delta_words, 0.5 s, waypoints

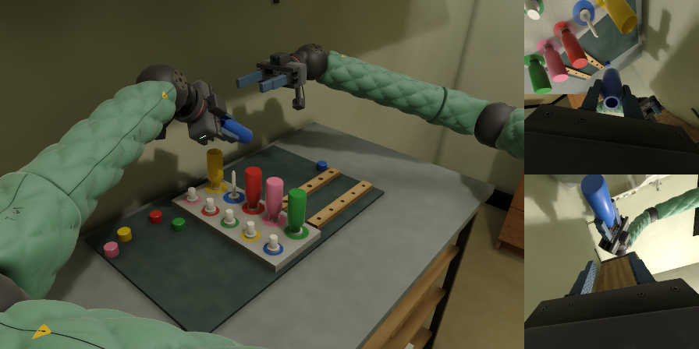R -16 313 900, -67 2 -75, 74 -10 -66, 58. L -63 386 831, 51 62 60, -20 -59 78, 36. Base. Camera 610, 1 51 86, 100 -1 0

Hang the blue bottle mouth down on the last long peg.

R left 44 down 2 near 47 tipnear 4 tipright 3 L left 40 up 40 near 34 tipaway 17 cw 1 tipright 14 close 3 B500500500
